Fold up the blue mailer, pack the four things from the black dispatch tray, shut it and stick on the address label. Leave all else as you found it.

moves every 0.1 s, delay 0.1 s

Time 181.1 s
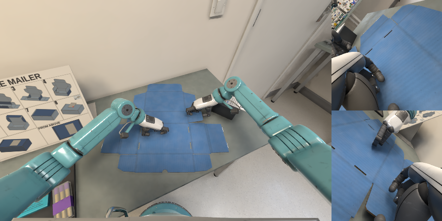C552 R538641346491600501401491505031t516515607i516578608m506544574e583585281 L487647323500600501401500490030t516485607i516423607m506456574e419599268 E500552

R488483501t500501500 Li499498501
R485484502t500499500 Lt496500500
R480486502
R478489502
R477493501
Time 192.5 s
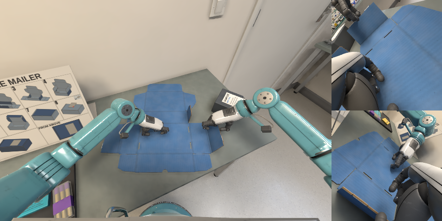C552 R550630320491600501400491505027t516518606i516578608m506544574e608588258 L487647323500600502401500490030t516484607i516422607m506456574e419599268 E500552

R498505502t499499500
R498504499
R498496485t499498500
R498489468
R493493455t501498501
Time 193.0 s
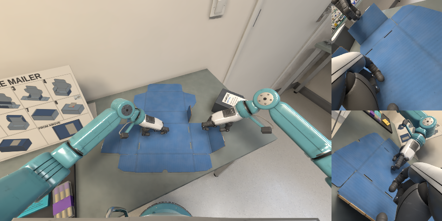C552 R550629317491600501400491505028t515518606i516578608m506544574e609588256 L487647323500600501401500490030t516484607i516422607m506456574e419599267 E500552

R486505449 Li500496502
R485523457
R488538470
R492542485
R494536496 Li499496502
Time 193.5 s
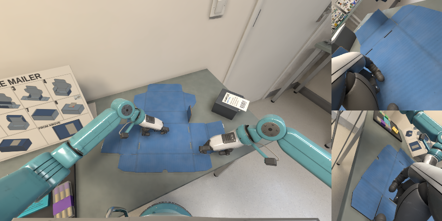C552 R544636294491600501401491505029t516516607i516578608m506544574e615588240 L487647323500600501401500490030t516484607i516422607m506456574e419599268 E500552

R496525501
R497515502
R497507502
R495502502
R493501502
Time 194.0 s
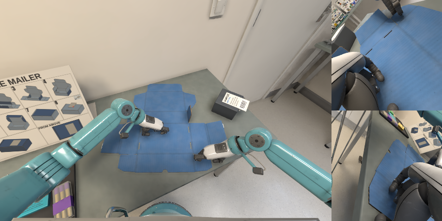C552 R541647292491600501401491504030t516516607i516578608m506544574e611593238 L487647323500600501401500490030t516484607i516422607m506456574e419599268 E500552

R493501502 Lt497501502
R496500502
R498498501
R498497501t500501499
R499495501
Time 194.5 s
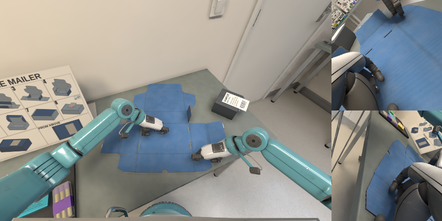C552 R539647293491600501401491504031t516515608i516578608m506544574e611593239 L487647323500600501401500490030t516484607i516422607m506456574e419599268 E500552

R498494502
R498493502t500502499
R497490501
R495487501
R492484501
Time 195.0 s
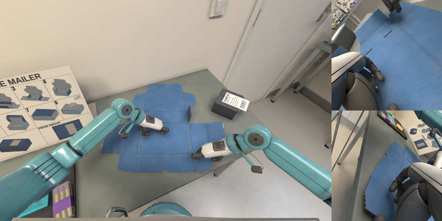C552 R539642293491600501401491504030t516515607i516578608m506544574e612592240 L487647323500600501401500490030t516484607i516422607m506456574e419599268 E500552

R489483501
R485483501t500502499 Lt497502502
R481483501t500503499
R478486501
R476490501t500502499
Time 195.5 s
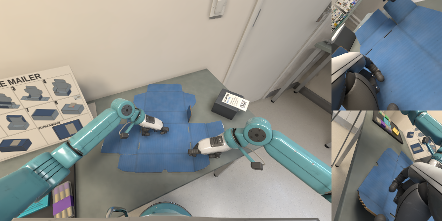C552 R533633293491600501401491505030t516516607i516578608m506544574e610593243 L487647323500600502401500490030t516484607i516422607m506456574e419599268 E500552

R474495501
R474499501
R475503501
R475507501t500498500 Li499497502
R477512501
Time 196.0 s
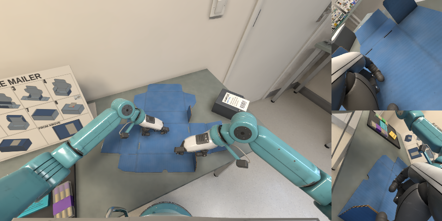C552 R519630292491600501401491505027t516519606i516578608m506544574e600598250 L487647323500600501401500490030t516484607i516422607m506456574e419599268 E500552

R480515502t500497501
R483519502t501496501
R484519502t501497501
R487519501
R490518501
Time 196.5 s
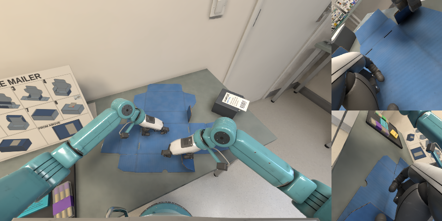C552 R510637292491600500401491505030t516516607i516578608m506544574e593602251 L487647323500600501401500490030t516484607i516422607m506456574e419599268 E500552

R494517502t500499500
R496515502
R498509501
R500504501t500500499
Rt500501499 Lt497501502
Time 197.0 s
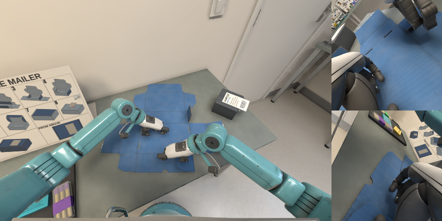C552 R506644292491600501401491504031t516515607i516578608m506544574e590604250 L487647323500600501401500490030t516484607i516422607m506456574e419599268 E500552

hold
R501497502
R505476504t499500500
R509457510500500499500 L498514499
R509463527499501496500 L496503499
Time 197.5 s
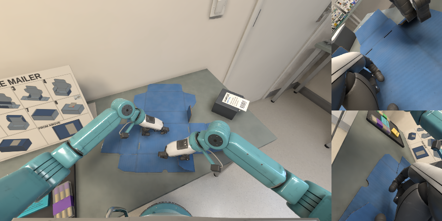C552 R508637293491600501401491505030t516516607i516578608m506544574e591603251 L487647323500600501401500490030t515484607i516422607m506456574e419599268 E500552

R505482545499503494500 L492490500
R501505552499503494500t501500500 L481473505499501499500i500498502
R500524549500501495500 L470462512500500497500t501499501i500503500
R500537542 L459472520500499495500t503496499i501507498m500500498
R500541534 L452489528500499495500t502500500i500502500m500500499
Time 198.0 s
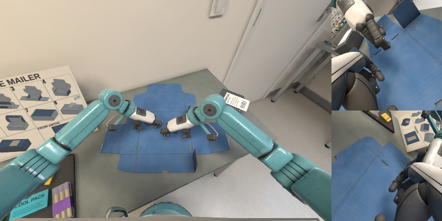C552 R510638317500600500400500507030t516516607i516578608m506544574e583598268 L475635327504600501401504490030t514484609i516422609m506456574e410594268 E500552

R500534519 L452504532500499495500t502497499i501503500m500500498
R501523506501501500500 L457514532500499496500t501501498i500498499m500500501
R501516500 L469522526500500498500t501501498
R501515499t499500500 L482524520
R501516499 L493517512
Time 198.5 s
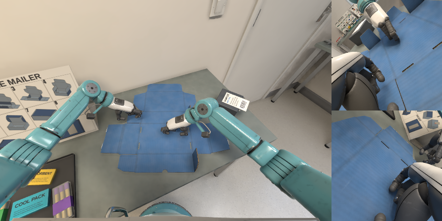C552 R510647323499600501400499508029t517516607i516578608m506544574e579598269 L457641341510599501401510489029t516483607i516422608m506456574e409590273 E500552

Ri499500500
hold
hold
Rt498499501
hold
L499503503
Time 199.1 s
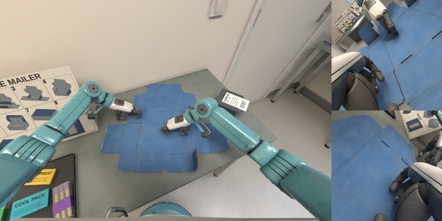C552 R510647323500600501400500509029t517516607i516578607m506544574e579598269 L455643343509600501401509489030t516484607i516422608m506456574e412589275 E500552

hold
Rt497499501
Ri499500501
hold
L500502502
Rt496498501i499501501 L501508502
L503513502
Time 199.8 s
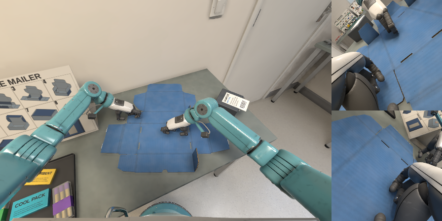C552 R510647323500600501400500509029t517516607i516577607m506544574e579598269 L455644343509600501401509489030t516484607i516422608m506456574e412589276 E500552

L504510501
L505504501
L505502502
R501516499i499502501 L505501502
Rt495499500 L504500502
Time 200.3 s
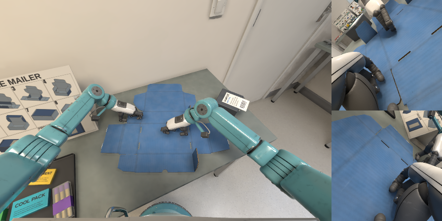C552 R510647323501600501400500509029t517516607i516577607m506544574e579598269 L457647343509600501401509489030t516485607i516422608m506456574e414590276 E500552

L503499501
L503497501
L503496501t500498499
Ri499502502 L503494502t500498499
L503493502t500497499
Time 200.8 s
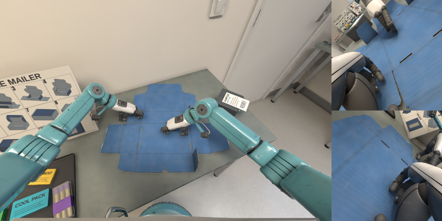C552 R510647323501600501400500509030t516516607i516577607m506544574e579598269 L458646343509600501401509489031t516486608i516422608m506456574e414590276 E500552

L504490502
Ri499503502 L506488502
L509485502
Ri499503501 L512483502t500497498
L516483502
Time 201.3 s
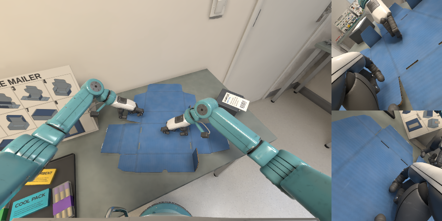C552 R510647323500600501400500509030t516516607i516577608m506544574e579598269 L460638343509600501401509489031t516485608i516422608m506456574e412589277 E500552

Ri499504501 L520484502t499497498
L524487501
Rt496500501 L526491501
L526496502
L526500502
